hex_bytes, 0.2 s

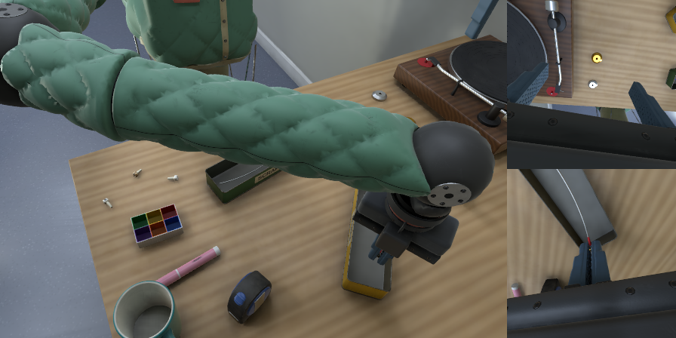R 206 479 230, 0 100 0, 82 0 -57, 4. L 442 299 576, 0 100 0, -94 0 -33, 110. Camera 576, 3 78 63, 100 -3 0

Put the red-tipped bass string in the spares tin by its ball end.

80280389D800800800FFF800801800800800800000
